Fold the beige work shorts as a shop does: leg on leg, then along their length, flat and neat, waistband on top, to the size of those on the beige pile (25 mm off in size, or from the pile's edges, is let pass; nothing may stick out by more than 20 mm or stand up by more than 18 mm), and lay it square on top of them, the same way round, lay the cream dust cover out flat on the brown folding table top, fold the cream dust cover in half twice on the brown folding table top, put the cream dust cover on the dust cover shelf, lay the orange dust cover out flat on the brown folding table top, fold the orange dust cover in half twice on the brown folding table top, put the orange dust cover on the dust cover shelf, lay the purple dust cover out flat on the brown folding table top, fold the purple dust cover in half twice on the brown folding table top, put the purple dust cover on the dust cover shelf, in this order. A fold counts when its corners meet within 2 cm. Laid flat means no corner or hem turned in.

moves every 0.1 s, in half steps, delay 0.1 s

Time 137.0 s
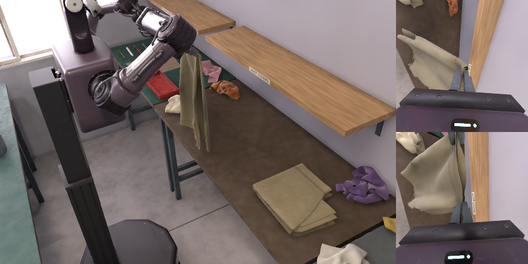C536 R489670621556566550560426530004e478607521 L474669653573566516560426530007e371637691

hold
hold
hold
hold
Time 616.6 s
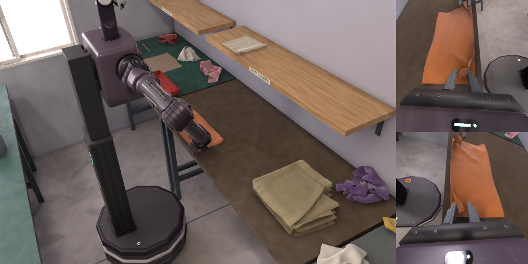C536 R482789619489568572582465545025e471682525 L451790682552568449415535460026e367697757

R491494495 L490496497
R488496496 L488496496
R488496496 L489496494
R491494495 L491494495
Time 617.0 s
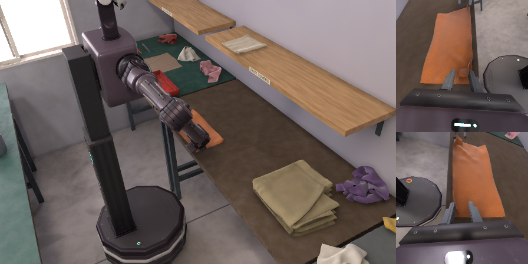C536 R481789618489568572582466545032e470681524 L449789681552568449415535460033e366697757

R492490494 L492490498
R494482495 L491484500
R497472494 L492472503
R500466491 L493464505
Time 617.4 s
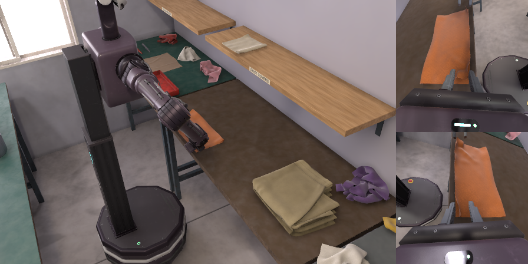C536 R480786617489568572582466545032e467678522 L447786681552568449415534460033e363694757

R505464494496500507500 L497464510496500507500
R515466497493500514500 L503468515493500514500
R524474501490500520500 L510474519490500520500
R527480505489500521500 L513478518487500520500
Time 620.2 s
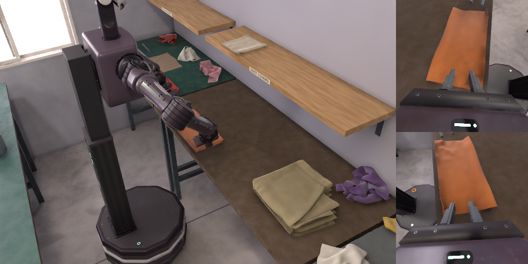C536 R490787620488573568593485532032e473682526 L458787683548573451419515443033e373698757

R492518498 L492518498
R494510499 L494512499
R495506497 L496504500
R493502496 L494500499
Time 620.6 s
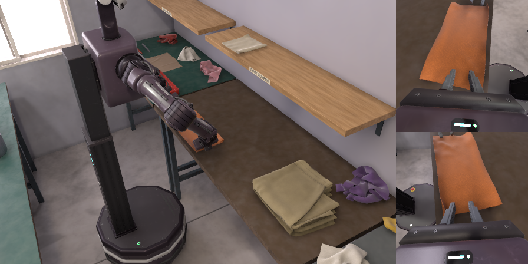C536 R489791619489573568593485532032e474683527 L457791682548573451419515443033e374700757

R489500494 L490500502
R488500494 L487500503
R486500493 L486500502
R486500493 L486500502
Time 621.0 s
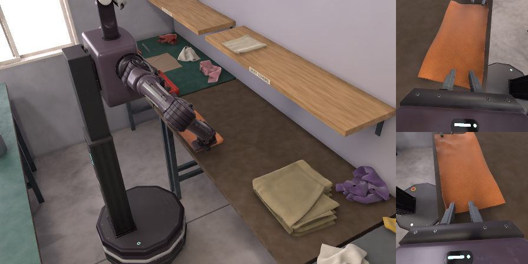C536 R487791618489573567593485532032e473683526 L455791683548572451419515443033e372699757

R488500494 L487500503
R488498494 L487500504
R487498491 L485500503
R488500492 L485498503
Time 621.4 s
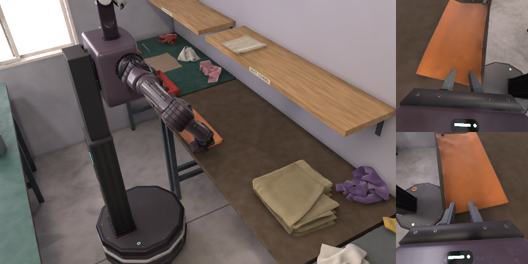C536 R485791616489573568594485532032e471682525 L452791683548573451419515443032e370698757

R491500495 L489498503
R492498498 L494500503
hold
R498498499 L497498501
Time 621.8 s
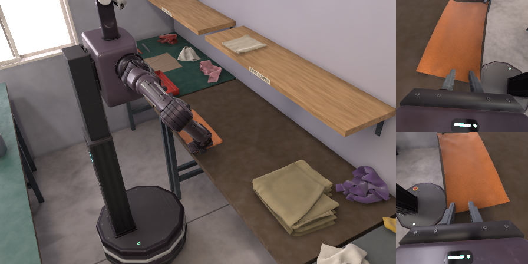C536 R483791615489573567593485532032e471681524 L451791684548572451419515443033e369697757

R498492499 L495492502
R496482498 L493482501
R496470498 L495472502
R498462499 L498464504
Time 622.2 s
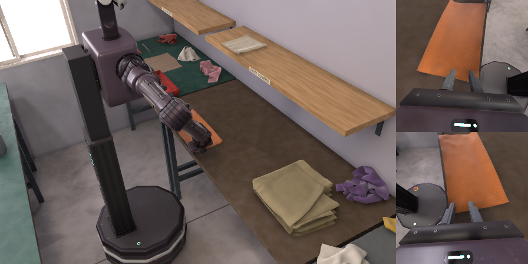C536 R483789615489573567594485532032e469679523 L450789684548573451419515443033e367695758

R502462501 L501462503
R504462502 L506462501
R506462505 L513464500
R508466506 L516466499
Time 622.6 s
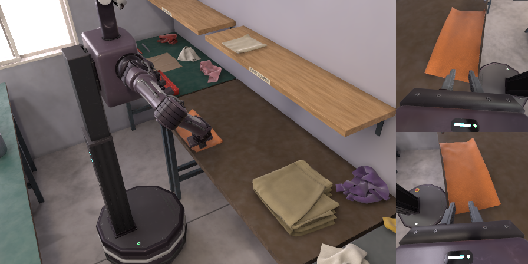C536 R484780615489573567593485532032e465675521 L451781685548572451419515443033e365692758

R508476506 L514474498
R504486505 L507486499
R501492503 L503494499
hold
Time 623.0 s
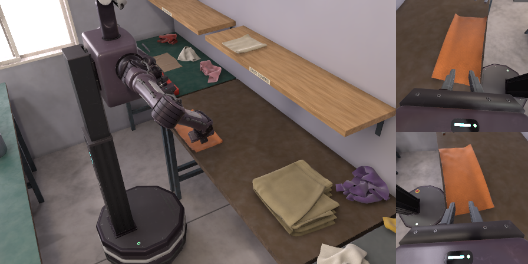C536 R486776617489573568593485532032e464674520 L454776685548573451419515443033e366691759

L498498499
hold
hold
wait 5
L502502501498504504500
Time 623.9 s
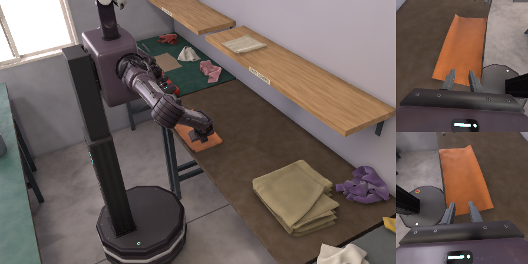C536 R485776616489573568593485532032e464674520 L454776685548573451419515443033e366691759

L505504503495510509500
L508508506492516516500
L510512507489522521500
L514514507489524521500
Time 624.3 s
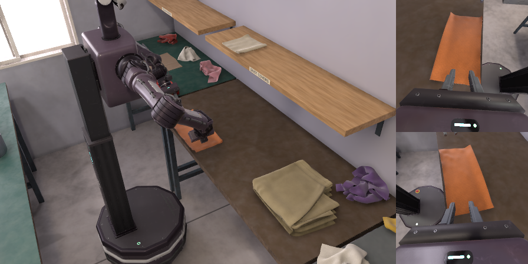C536 R485776616489573567593485532032e464674520 L456778686533574442412502453033e374693759

L516516508489522521500
L515520510492520520500
L515524510494516515500
L516528508495508509500
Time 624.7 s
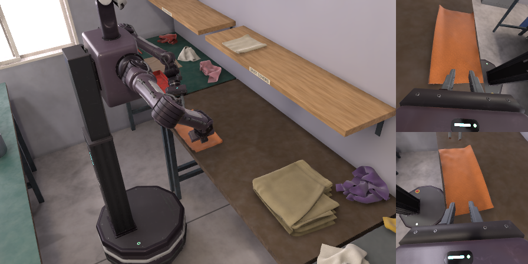C536 R486776617489573567593485532032e464674520 L460783688513573433407486467033e388696758

L516528508
L510530507
L504530505
L501524503
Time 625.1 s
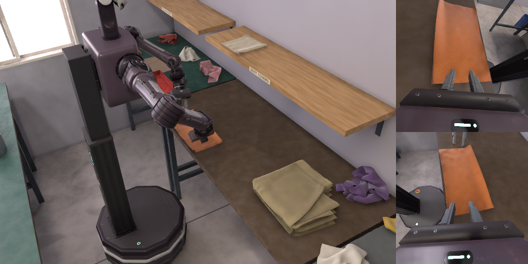C536 R485776616489573568593485532032e464674520 L463789689511572432407485468033e393699756

L500516500
L500506500
L502500501
L504500505
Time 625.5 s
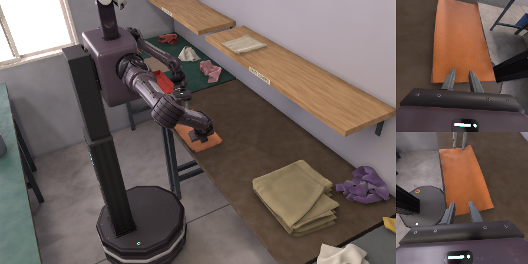C536 R485776616489573568593485532032e464674520 L463791689512572432407485468032e394700755

L508500506
L509500505
L507500504
L504500505
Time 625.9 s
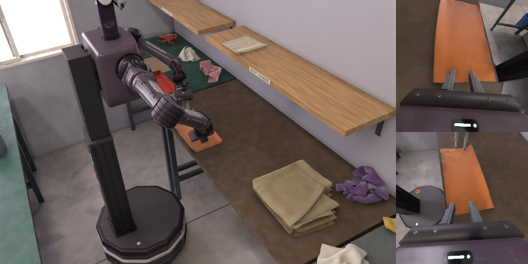C536 R486776616489573568594485532032e464674520 L465791690512572432407485468032e395700755

L503500504
hold
hold
hold
R497498505496506500500 L498496499
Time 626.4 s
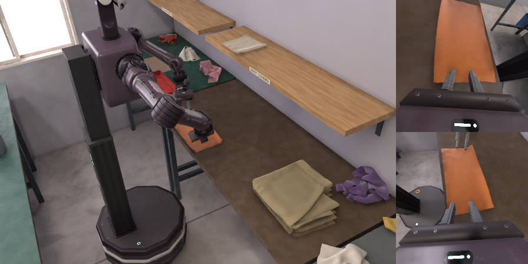C536 R485776616489573568593485532032e464674520 L466791691512572432407485468032e395700755

R496496512492510503500 L497490501
R494496520486516506500 L497480501
R491496527483520507500 L500472500502500501500
R491492531484522505500 L505466498504492505500
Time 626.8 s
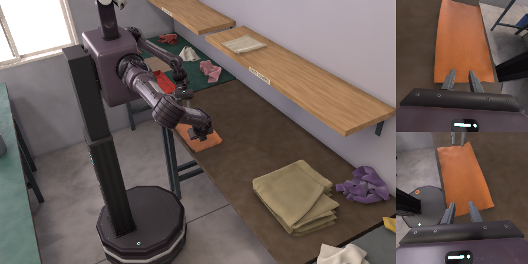C536 R485776620493578562597490524032e466676521 L466789691512573432407485467033e395699755

R492490532487522504500 L512464499509484509500
R492492528489518503500 L513468500511478513500
R495494522493514501500 L514472498513476514500
R497496519494512499500 L515474497513476514500
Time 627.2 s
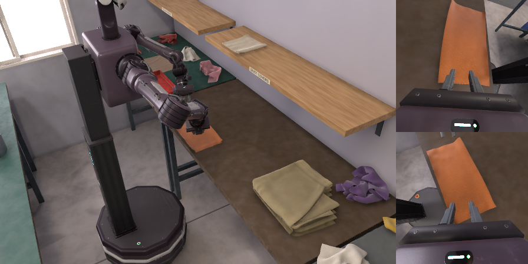C536 R484774626499583555599495510032e470678524 L469782691514578439413480454033e394696756

R496496516496508498500 L516478495511478513500
R496496512498506499500 L513484497509484509500
L507488499506490505500
R496498503
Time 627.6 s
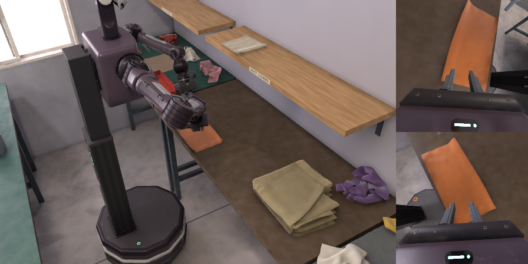C536 R483773629503585553600495504032e472680525 L472777690516584448423478441033e397695756

hold
L496500500500500500500
hold
B500500499
B500500492
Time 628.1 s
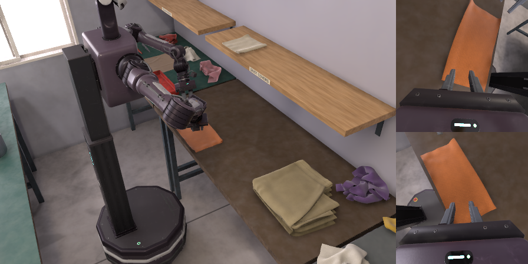C536 R483773629503585553600495504032e472680525 L472777690516585449424478439033e397695756

B499500480
B499500465
L499498497 B499500452
B499501442
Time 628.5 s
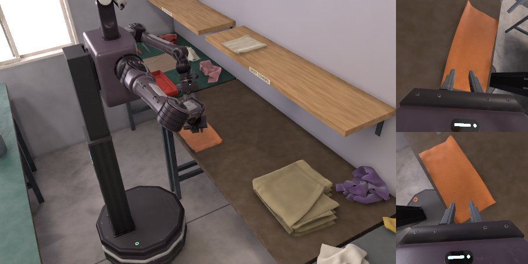C536 R483773622507585553600495496032e461680517 L476777683512585448419478446033e409695754

B498501435
B498501431
B498500429
B498500431
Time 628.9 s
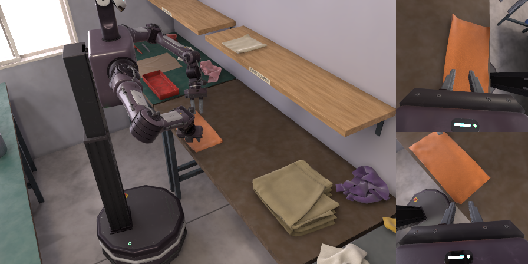C536 R479773603517585550597495476032e436680504 L485777664501585447410478463033e435695747

B498500435
B499501443
B499501454
B499500466
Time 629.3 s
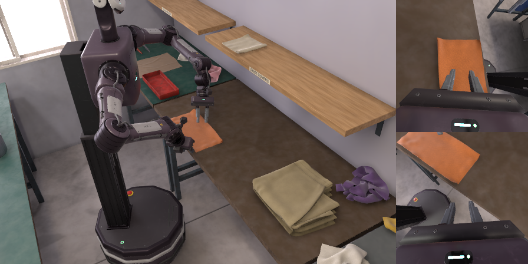C536 R471773586527585546590495458032e412680498 L489777645491585448404478481033e454695737

B499500479
hold
hold
hold
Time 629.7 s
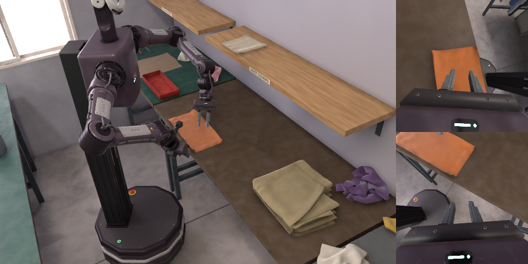C536 R468773581529585545588495453032e407680497 L490777639488585448404478486033e458695734

hold
hold
R500498506498502500500 L502498500504494504500
R503498512496504502500 L506496500508488508500
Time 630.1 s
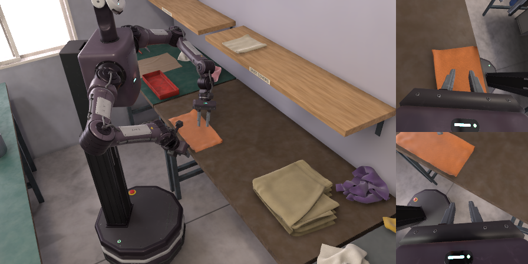C536 R469773582529585544588495453032e408680497 L490777640488585448404477485033e458695734

R505500518496506504500 L510496502511482511500
R507500522494508504500 L516496501513478513500
R509498524492510504500 L516494499515474515500
R509498526492510504500 L514494499517474515500
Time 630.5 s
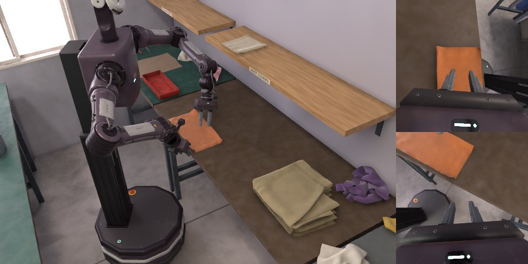C536 R470773586529587539586495448032e415684499 L493776640487588454410470469033e462695730

R507500526494508504500 L512496497517474513500
R507500524494508504500 L514496497515474513500
R507500524494510504500 L514498499515472513500
R509498524494510504500 L514498499515472513500
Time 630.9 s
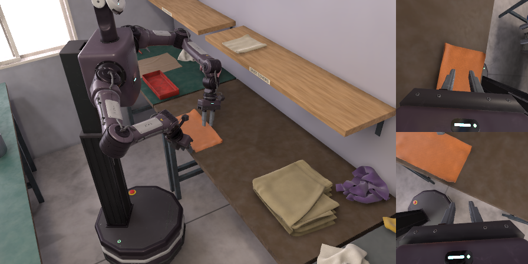C536 R473774591528590533582496443032e425688502 L496776639485591462422466448033e466695724

R507498524494510504500 L512498497515472511500
R507500524494510506506 L512498495515472511506
R507500524494512506500 L512498495515472511500e521488469
R507500524494512506500 L512498495514472509500e523476471
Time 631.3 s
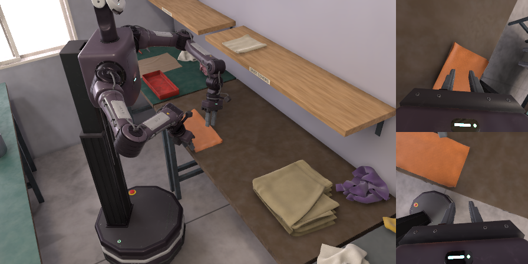C536 R475774596527592527577497437032e435692508 L500776638484594469439466428033e470694718

R505500524494510506500 L510498494514472507500e521476471
R507500524494510506500 L510498494514470507500e519478471
R507500524496512508500 L510498494512470505500e517488471
R507500522496512508500 L508500492512470503500e515490471
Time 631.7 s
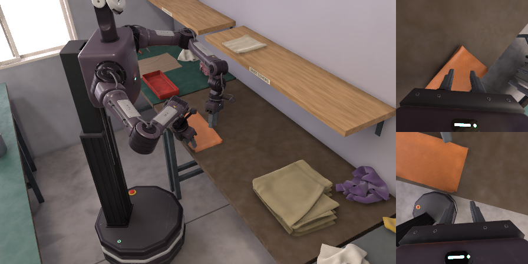C536 R477774601524595522572498430038e445695515 L502776636484596476459472413039e474689712

R505502522496512506500 L506502490514470503500e514488467
R505506522496512506500 L508504490514470503500e514490465
R505510520496512508500 L508508492514470503500e512492465
R505512520496512508500 L508510492512470501500e514490463
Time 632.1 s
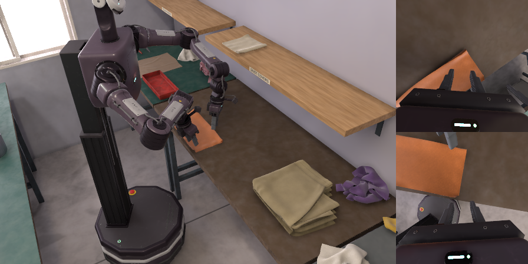C536 R478775606520596517565500424038e452697523 L504777634486598483482480404039e477687705

R505514520498512506500 L508510492512470501500e510494465
R503516518498512506500 L504512492514468501500e510496461
R503516516498512506500 L504514490514468499500e510494459
R503518516498512508500 L506516490512470497500e508502462
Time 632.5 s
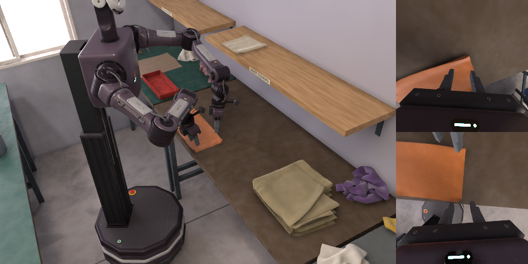C536 R480778609517598514558502419038e456699528 L506779633488599489503489401039e479686700

R503520514498510508500 L506516490512470497500e506510460
R503520514498510506500 L504518490514470499500e504502456
R503520514498512506500 L504518490514470497500e506498452
R501518514498512506500 L506516490512470495500e504502456
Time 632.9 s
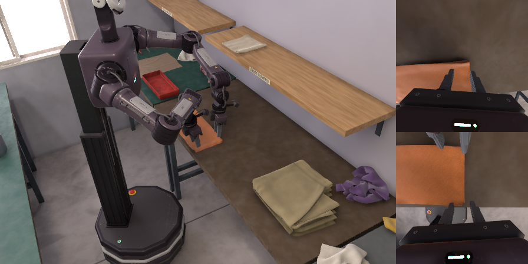C536 R481784613512599511550504413038e459702535 L508784630491600497529500404039e480686689

R500512510500508504500 L502512494510478498500e500508464
R500508506500506504500 L498508498506486500500
hold
R498500504
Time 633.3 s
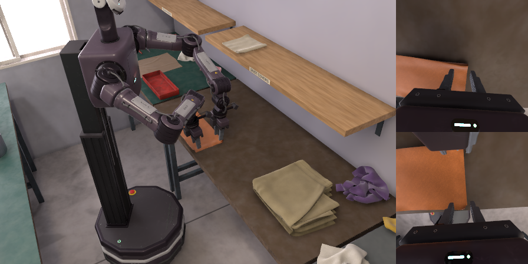C536 R482787615508599510544505410038e460704537 L509787628492600503544506410039e480687685

L498498500500500498500
hold
hold
R498504498 L500504500
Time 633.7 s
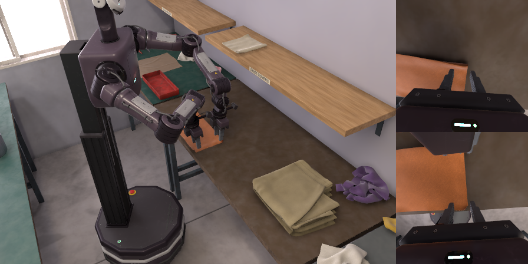C536 R482787615508599510544506410038e460704538 L509787628493600503544505410039e480687685

R498510498 L500510500
R500518498 L498516500
R500522498 L498522500
R498524500 L498524500
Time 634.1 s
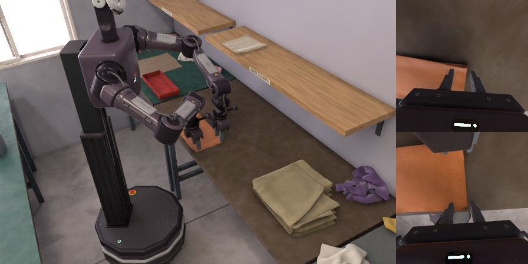C536 R482790614508599510544506410038e459705537 L509790628493600502544505410039e480689683

R498522500 L498522502
R498518500 L498516502
R498510502 L496510500
hold
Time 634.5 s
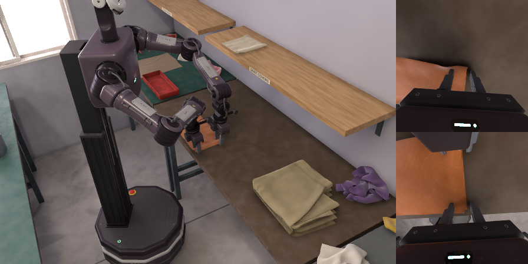C536 R482794614509599510544505410038e458707538 L509794628493600503544505410038e479691682

hold
R498506500500500500495 L498504500500500502496
hold
hold
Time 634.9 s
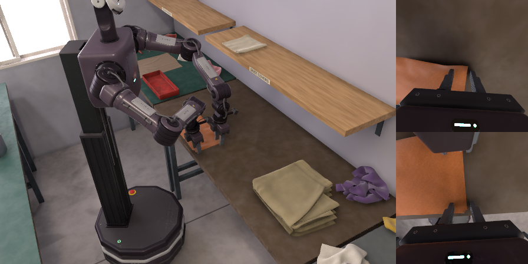C536 R482794614509599509544504410038e459707538 L509794628493600503544506410038e479691682

R498504502502500502506 L498504500500500500506
hold
hold
R498504502502500500495 L496504502500500500496
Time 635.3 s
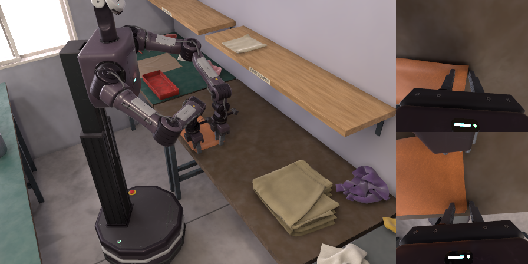C536 R482794614509599510544505410034e459707538 L509794628493600503544505410034e479691682

R496504506 L494504506
R494504508502500500491 L492502510500500502494
R493504512e504498506 L491502512
R493504512502500502493 L493502512502502502496
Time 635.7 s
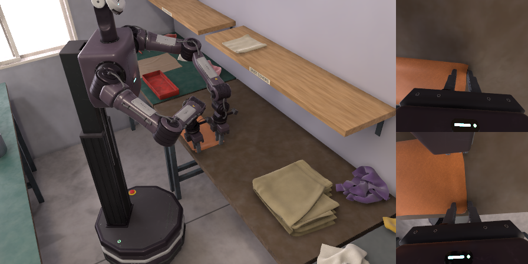C536 R482794614509599510544505410026e459706538 L509794628493600502544505410025e479691683

R491504514 L491502514
R493504510504500502495 L493502514504500502494
R492504510504498502500 L495502512504498504500
R492504506504498502495 L494504510504500504495
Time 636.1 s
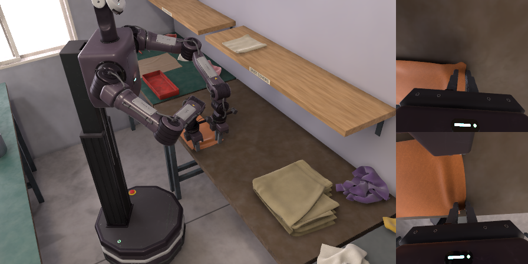C536 R481794616508599512544507410017e459707539 L508794630493600504543507410017e479691683

R492504508 L494504510504500502500
R492506508502500502496 L494504510504500502496
R492506510504500504500 L493504512504500502500
R492504508504500502497 L495504512504500502496
